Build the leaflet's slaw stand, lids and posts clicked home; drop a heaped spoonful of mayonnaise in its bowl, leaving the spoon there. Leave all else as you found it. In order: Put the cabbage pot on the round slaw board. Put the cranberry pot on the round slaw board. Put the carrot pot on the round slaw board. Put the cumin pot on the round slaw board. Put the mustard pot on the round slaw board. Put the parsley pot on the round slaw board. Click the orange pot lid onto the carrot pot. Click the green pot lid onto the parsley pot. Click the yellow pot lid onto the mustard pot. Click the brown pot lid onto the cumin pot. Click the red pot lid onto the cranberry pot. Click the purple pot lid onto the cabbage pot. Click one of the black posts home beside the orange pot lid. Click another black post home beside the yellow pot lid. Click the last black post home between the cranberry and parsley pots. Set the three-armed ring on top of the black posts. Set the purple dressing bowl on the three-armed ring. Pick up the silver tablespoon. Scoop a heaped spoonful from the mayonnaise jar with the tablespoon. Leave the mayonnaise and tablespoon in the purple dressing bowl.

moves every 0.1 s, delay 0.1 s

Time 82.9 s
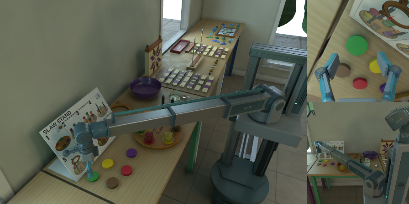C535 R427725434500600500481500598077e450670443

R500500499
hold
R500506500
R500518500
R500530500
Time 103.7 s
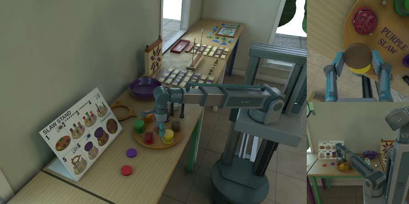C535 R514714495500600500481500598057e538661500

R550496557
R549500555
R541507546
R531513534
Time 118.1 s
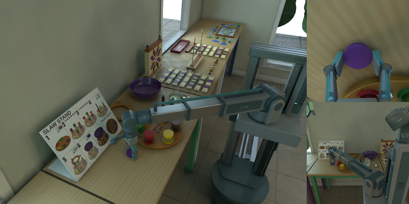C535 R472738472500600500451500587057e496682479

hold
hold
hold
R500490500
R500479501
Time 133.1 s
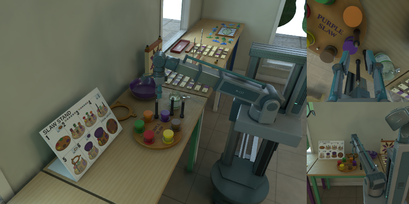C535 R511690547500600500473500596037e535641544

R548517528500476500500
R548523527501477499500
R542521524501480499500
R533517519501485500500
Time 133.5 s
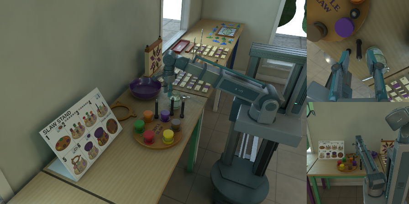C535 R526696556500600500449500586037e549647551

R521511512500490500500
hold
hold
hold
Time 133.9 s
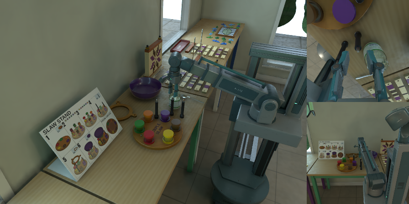C535 R531699559500600500442500582037e555650554

hold
R499508499
R497517498
R497532498
R498544499
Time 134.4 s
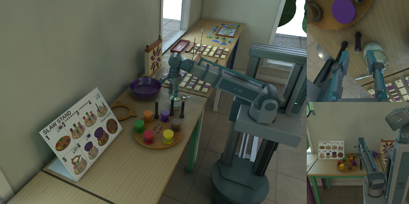C535 R531702558500600500442500582037e554653553

R499551500
R500552500
R500546500
R501538500
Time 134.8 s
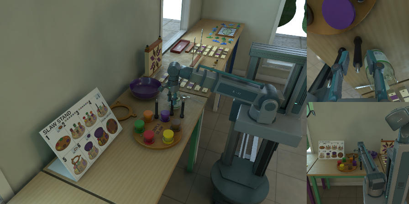C535 R531715558500600500442500582037e554664553

R500524500
hold
R500504500
hold
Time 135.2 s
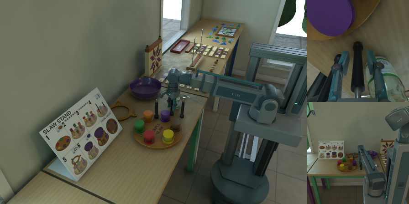C535 R531725558500600500442500582037e555672553

hold
hold
R502500501
R503500502
hold
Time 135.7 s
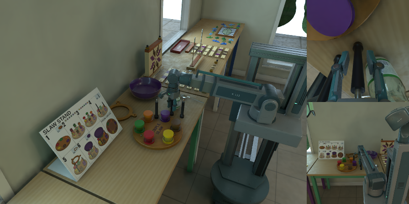C535 R531725559500600500442500582037e555672553

hold
hold
hold
R500500500500500500471
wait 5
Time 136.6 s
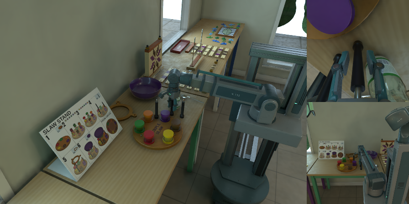C535 R531725559500600500442500582037e556672553

hold
hold
hold
hold
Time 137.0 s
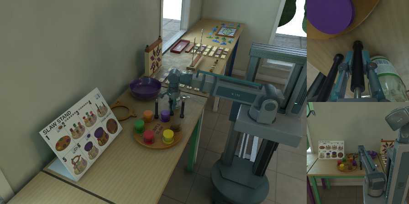C535 R531725559500600500442500582017e556672553

hold
hold
R500489500500499500500
R500477498500497500500
R500460490500494500500
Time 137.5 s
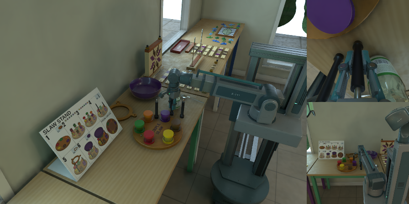C535 R531724559500600500442500581017e556671553

R501449480500491500500
R501448465500489500500
R501454452500488500500
R501466440500487500500
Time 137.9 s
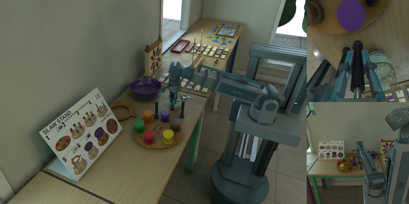C535 R532707550500600500433500574017e556657546

R501476433500487500500
R501486428499487499500
R501492427499487500500
R501497426499487500500
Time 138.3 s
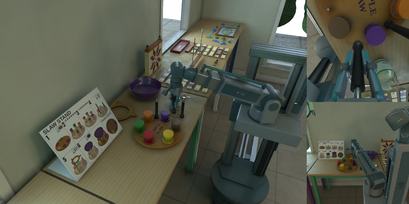C535 R532701528500600500423500564017e556652528

R501500428499487500500
R501503438499489500500
R501507452499491500500
R501506470
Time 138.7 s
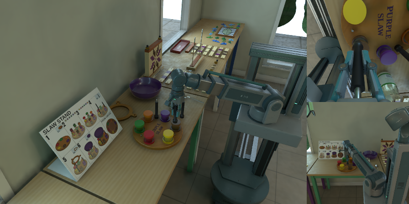C535 R532701509500600500416500554017e556652514

hold
hold
hold
hold
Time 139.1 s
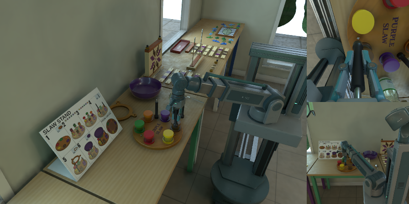C535 R532702503500600500414500551017e556653508

R500511500
R500523500
R500535500
R500541500
R500539500
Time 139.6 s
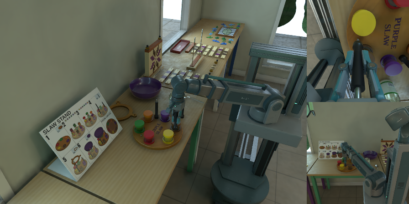C535 R532708503500600500414500551017e556658508

R500534500
R500528500
R500522500
R500515500
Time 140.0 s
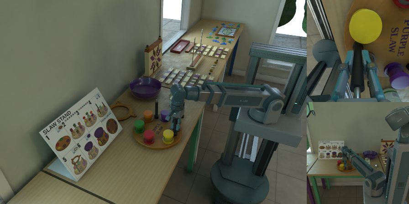C535 R532720503500600500414500551017e557667508

hold
hold
hold
R500506500
R500500500
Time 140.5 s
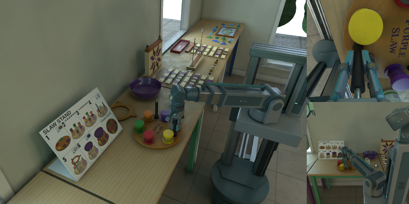C535 R532720503500600499414500551016e556668508

R500499500
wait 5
R500498500
hold
hold
R500498500500500500517
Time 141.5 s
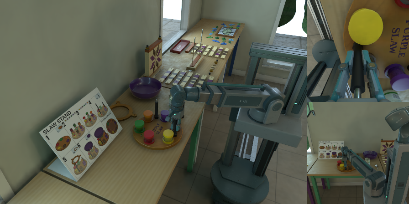C535 R532720503500600499414500551017e557668508

hold
hold
hold
hold
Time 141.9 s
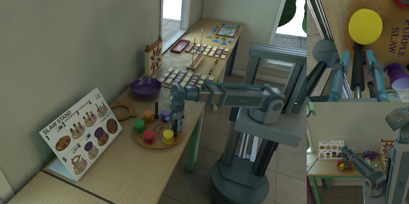C535 R532720503500600499414500551034e556667508

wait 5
R500501500
hold
hold
hold
R500490500
R500477500
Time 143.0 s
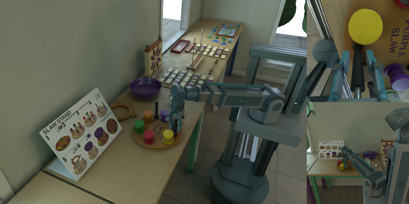C535 R532720503500600499414500551034e556667508

R500458500
R500443500
R501433501
R502431505
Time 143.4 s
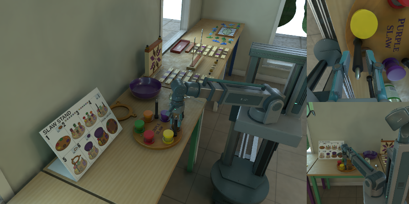C535 R532709503500600499414500551034e556658508

R507444521
R513462539
R518485555
R521503564501500499503
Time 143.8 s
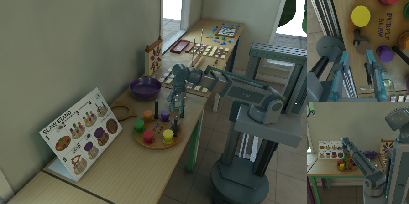C535 R534690508500600499414500551034e557643512

R522513568
R522518569
R522519569
R522518567
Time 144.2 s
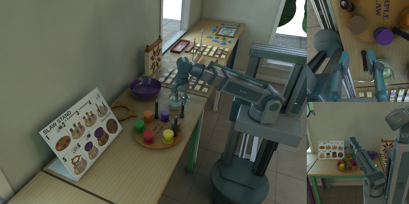C535 R541693532500600500414500551037e565646534

R519516558
R515513547
R510509530
hold
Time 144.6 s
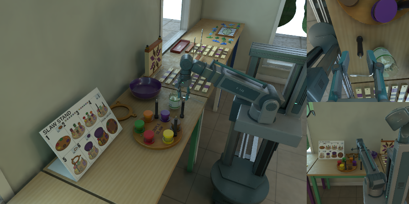C535 R547698550500600500414500551037e570650547

hold
hold
hold
R500508500
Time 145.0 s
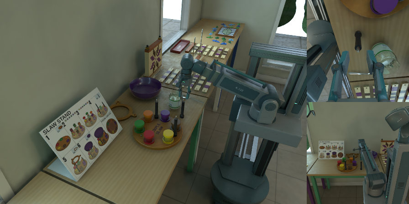C535 R548699553500600500414500551037e571651548

R499517500
R500532500
R500544500
R500551500
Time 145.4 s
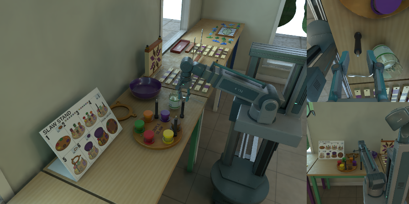C535 R548705553501600500414500551037e571654548

R500552500
R500546500500500501500
R500537500
R500524500
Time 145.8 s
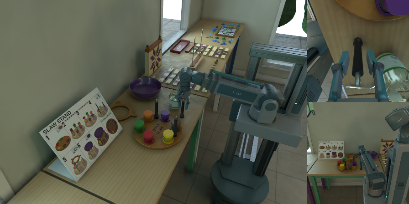C535 R548722553500600500414500551037e572670547

hold
hold
hold
hold
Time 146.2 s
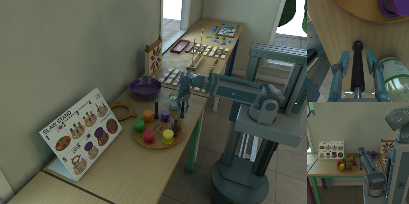C535 R548725553500600500414500551037e572672547

R500500500500500500471
hold
hold
hold
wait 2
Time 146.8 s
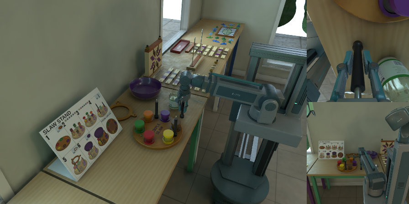C535 R548725553500600500414500551017e572672547

hold
hold
R500489499500498500500
R499477498500495500500
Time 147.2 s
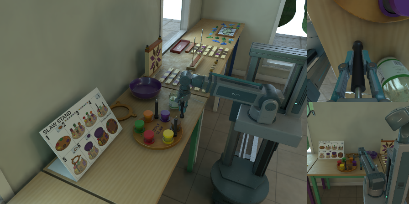C535 R548725553500600500414500551017e572672547

R492460493500488500500
R483449487500483500500
R470448476500479500500
R459455467500477500500
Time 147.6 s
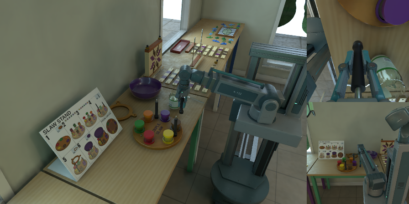C535 R543711549499600500407499537017e568660545

R451467460500476500500
R445478456499476500500
R443486454499476500500
R441492453499476500500
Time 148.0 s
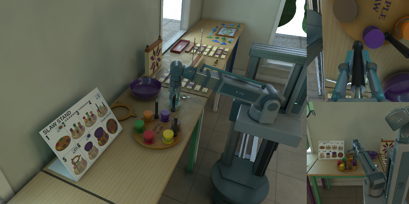C535 R527702536500600500401500511017e551652534

R441495452500476500500
R441497452500476500500
R441498452500476500500
R441498452499476500500
